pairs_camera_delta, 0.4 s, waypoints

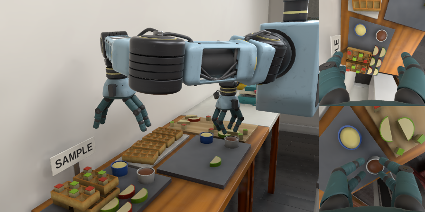R 259 85 1111, 4 96 27, 93 -13 35, 30, tips 18 -23 131, 19 23 131, -19 23 131, -19 -23 131. L -106 51 818, 5 96 28, 96 4 -29, 112, tips 19 71 128, 19 -71 128, -19 -71 128, -19 71 128. Base. Camera 1331, -4 -96 -28

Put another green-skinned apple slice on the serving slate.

R: position x=+49 y=-13 z=+102 rotation rx=-0.9 ry=-32.6 rz=-9.8 grip=+1 thumb thumb_x=+0 thumb_y=+0 thumb_z=+0 index index_x=+0 index_y=+0 index_z=+0 middle middle_x=+0 middle_y=+0 middle_z=+0 ring ring_x=+0 ring_y=+1 ring_z=+0 | L: position x=+0 y=+0 z=+0 rotation rx=-0.1 ry=+0.0 rz=+0.1 thumb thumb_x=+0 thumb_y=+0 thumb_z=-1 index index_x=+0 index_y=+0 index_z=+0 middle middle_x=+0 middle_y=+0 middle_z=+0 ring ring_x=+0 ring_y=+0 ring_z=-1 | base forward=+0 left=+0 turn_left=+0.0
